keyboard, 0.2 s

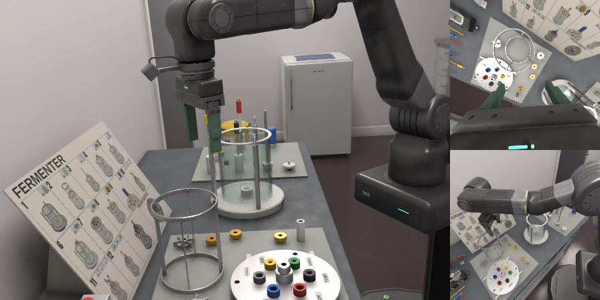R -60 240 770, 0 100 1, -51 0 86, 85. Base. Camera 512, -3 32 95, 100 8 0

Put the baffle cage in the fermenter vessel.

> a15 f8 s27 q1
